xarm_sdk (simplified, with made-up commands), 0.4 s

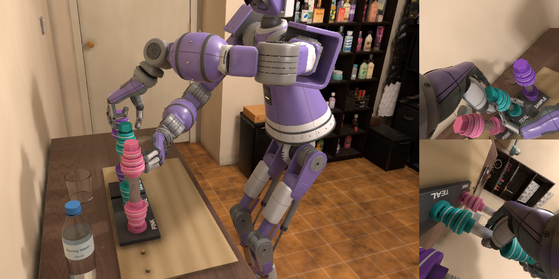R 571 194 159, 95 26 -15, -26 97 0, 26, tips 15 25 125, 21 65 126, 5 66 125, -12 67 121. L 577 194 290, -1 0 -100, -97 23 1, 30, tips 15 -16 125, 15 -78 126, 6 -43 73, -10 -40 65. Base. Camera 666 1133 677, -30 -85 -42, -95 32 3
right.set_servo_cartesian([571.4, 194.4, 158.6, -179.9, 81.3, -164.8])
right.set_gripper_position(227)
right.move_thumb(14.8, 25.3, 124.5)
right.move_index(20.8, 65.3, 126.0)
right.move_middle(4.6, 66.5, 125.3)
right.move_ring(-12.2, 66.5, 121.4)
left.set_servo_cartesian([577.5, 194.1, 290.3, 179.6, 0.0, -103.3])
left.set_gripper_position(266)
left.move_thumb(14.8, -15.7, 124.7)
left.move_index(14.9, -77.9, 125.7)
left.move_middle(6.3, -43.5, 73.1)
left.move_ring(-9.7, -40.4, 65.0)
base.move(0.0, 0.0, 0.0)

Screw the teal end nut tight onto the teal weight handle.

right.set_servo_cartesian([572.0, 193.8, 158.8, -179.9, 81.3, -164.8])
right.set_gripper_position(206)
right.move_thumb(14.8, 26.2, 124.3)
right.move_index(20.7, 63.0, 125.6)
right.move_middle(3.6, 66.5, 125.3)
right.move_ring(-12.2, 66.7, 121.4)
left.set_servo_cartesian([578.7, 194.8, 290.7, 179.7, 0.3, -53.5])
left.set_gripper_position(261)
left.move_thumb(14.6, -15.8, 124.7)
left.move_index(14.8, -77.7, 125.7)
left.move_middle(6.3, -43.6, 73.6)
left.move_ring(-9.7, -40.5, 65.0)
